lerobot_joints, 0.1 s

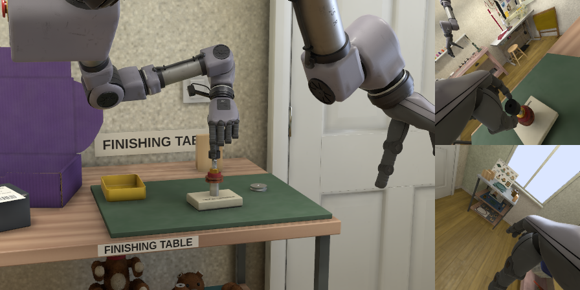R joints -45 118 120 16 -27 104, 487 -386 271, 0 0 -100, 100 0 0, 96, tips 15 -12 123, 26 105 124, 5 106 125, -16 106 122, -40 102 103. L joints 12 40 95 81 -109 -89, 399 388 155, 0 -3 -100, 26 97 -3, 21, tips 15 -22 124, 23 -72 126, 5 -44 74, -11 -40 66, -27 -37 59. Torso joints 787. Base. Camera -78 -1260 524, 27 94 -20, 96 -28 0
{"right_j1.pos": -44.9, "right_j2.pos": 117.8, "right_j3.pos": 119.6, "right_j4.pos": 16.1, "right_j5.pos": -26.7, "right_j6.pos": 103.5, "right_grip.pos": 100, "right_thumb_x.pos": 15.0, "right_thumb_y.pos": -12.0, "right_thumb_z.pos": 123.1, "right_index_x.pos": 25.9, "right_index_y.pos": 105.4, "right_index_z.pos": 124.4, "right_middle_x.pos": 5.0, "right_middle_y.pos": 106.3, "right_middle_z.pos": 125.3, "right_ring_x.pos": -16.1, "right_ring_y.pos": 106.2, "right_ring_z.pos": 121.7, "right_little_x.pos": -39.7, "right_little_y.pos": 102.0, "right_little_z.pos": 103.2, "left_j1.pos": 11.7, "left_j2.pos": 39.5, "left_j3.pos": 95.2, "left_j4.pos": 80.6, "left_j5.pos": -109.2, "left_j6.pos": -89.2, "left_grip.pos": 22, "left_thumb_x.pos": 14.9, "left_thumb_y.pos": -21.7, "left_thumb_z.pos": 123.9, "left_index_x.pos": 22.7, "left_index_y.pos": -71.5, "left_index_z.pos": 126.0, "left_middle_x.pos": 5.0, "left_middle_y.pos": -43.5, "left_middle_z.pos": 74.0, "left_ring_x.pos": -11.3, "left_ring_y.pos": -40.4, "left_ring_z.pos": 65.5, "left_little_x.pos": -27.0, "left_little_y.pos": -37.5, "left_little_z.pos": 59.3, "t1.pos": 787.2, "forward.pos": 0.0, "left.pos": 0.0, "turn_left.pos": 0.0}

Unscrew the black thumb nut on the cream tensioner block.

{"right_j1.pos": -44.9, "right_j2.pos": 117.8, "right_j3.pos": 119.6, "right_j4.pos": 16.1, "right_j5.pos": -26.7, "right_j6.pos": 103.6, "right_grip.pos": 100, "right_thumb_x.pos": 15.0, "right_thumb_y.pos": -12.0, "right_thumb_z.pos": 123.1, "right_index_x.pos": 25.9, "right_index_y.pos": 105.4, "right_index_z.pos": 124.4, "right_middle_x.pos": 5.0, "right_middle_y.pos": 106.3, "right_middle_z.pos": 125.3, "right_ring_x.pos": -16.1, "right_ring_y.pos": 106.2, "right_ring_z.pos": 121.8, "right_little_x.pos": -39.7, "right_little_y.pos": 102.0, "right_little_z.pos": 103.2, "left_j1.pos": 11.3, "left_j2.pos": 39.8, "left_j3.pos": 95.3, "left_j4.pos": 80.8, "left_j5.pos": -108.3, "left_j6.pos": -88.6, "left_grip.pos": 15, "left_thumb_x.pos": 14.9, "left_thumb_y.pos": -25.7, "left_thumb_z.pos": 124.9, "left_index_x.pos": 21.7, "left_index_y.pos": -64.5, "left_index_z.pos": 126.0, "left_middle_x.pos": 5.0, "left_middle_y.pos": -43.4, "left_middle_z.pos": 73.2, "left_ring_x.pos": -11.5, "left_ring_y.pos": -40.4, "left_ring_z.pos": 65.7, "left_little_x.pos": -27.0, "left_little_y.pos": -37.5, "left_little_z.pos": 59.4, "t1.pos": 787.2, "forward.pos": 0.0, "left.pos": 0.1, "turn_left.pos": 0.0}
